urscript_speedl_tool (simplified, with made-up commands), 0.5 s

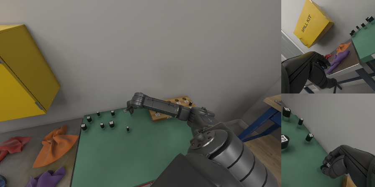R -64 558 478, -1 100 0, -45 0 89, 7, tips 13 27 104, 21 45 105, 6 47 105, -8 34 48, -18 34 43. L -335 562 -89, -32 87 38, 56 50 -67, 39, tips 13 -14 105, 18 -66 105, 3 -65 105, -11 -65 102, -23 -67 92. Base. Head -40 40. Camera 1463, 0 64 77, 100 0 0

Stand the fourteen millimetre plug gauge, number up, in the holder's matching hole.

right: speedl(in_tool([-0.047, -0.011, -0.075, 0.00, 0.00, 0.10]), a=5)
right: rq_move(255)
right: set_thumb([0.000, 0.002, -0.002])
right: set_index([-0.001, -0.002, 0.000])
right: set_middle([0.000, 0.000, 0.000])
right: set_ring([-0.002, 0.003, -0.003])
right: set_little([0.000, 0.000, 0.000])
left: speedl(in_tool([0.000, 0.000, 0.000, 0.00, 0.00, 0.00]), a=5)
left: rq_move(131)
left: set_thumb([0.000, 0.000, 0.000])
left: set_index([0.000, 0.000, 0.000])
left: set_middle([0.000, 0.000, 0.000])
left: set_ring([0.000, 0.000, 0.000])
left: set_little([0.000, 0.000, 0.000])
set_base([0.000, 0.000, 0.000])
set_head([0.00, 0.00])
